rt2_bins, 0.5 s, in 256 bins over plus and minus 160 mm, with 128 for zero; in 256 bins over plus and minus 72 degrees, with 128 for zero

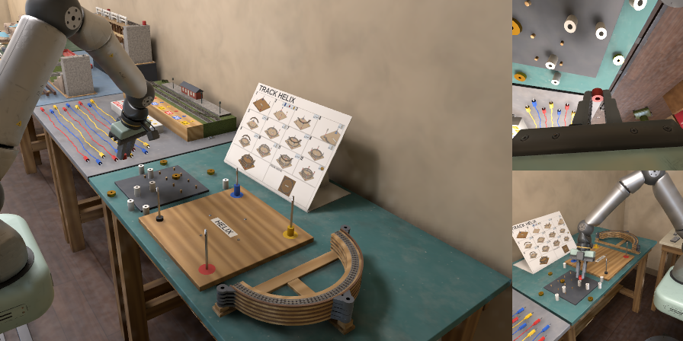R 448 325 127, -15 40 -91, -94 -35 0, 17. Base. Camera 37 -886 691, 53 72 -45, 81 -59 3

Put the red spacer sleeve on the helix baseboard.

0 128 24 141 128 128 152 255 128 128 128
